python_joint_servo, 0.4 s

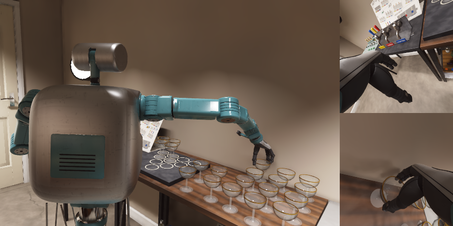R joints 74 100 -96 67 71 -40 59, 270 -814 115, 0 0 -100, 28 -96 0, 75, tips 15 4 125, 21 93 126, 4 94 125. L joints 39 35 -68 142 8 -107 74, 347 115 92, 0 0 -100, -100 0 0, 88, tips 15 5 124, 21 -98 125, 4 -98 125. Torso joints 313. Base. Camera -902 -270 555, 99 -4 -16, -3 -100 4
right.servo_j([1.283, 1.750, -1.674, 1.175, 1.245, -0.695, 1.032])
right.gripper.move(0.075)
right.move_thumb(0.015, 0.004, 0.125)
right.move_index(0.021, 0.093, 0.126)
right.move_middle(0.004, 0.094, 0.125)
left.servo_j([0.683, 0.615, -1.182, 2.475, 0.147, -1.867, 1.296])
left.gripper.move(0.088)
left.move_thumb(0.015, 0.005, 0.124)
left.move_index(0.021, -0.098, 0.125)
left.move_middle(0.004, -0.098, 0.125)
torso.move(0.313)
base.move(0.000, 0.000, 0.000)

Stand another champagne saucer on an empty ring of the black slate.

right.servo_j([1.315, 1.814, -1.598, 1.510, 1.063, -0.794, 1.126])
right.gripper.move(0.060)
right.move_thumb(0.016, 0.026, 0.125)
right.move_index(0.020, 0.077, 0.126)
right.move_middle(0.004, 0.086, 0.125)
left.servo_j([0.682, 0.616, -1.182, 2.474, 0.146, -1.865, 1.296])
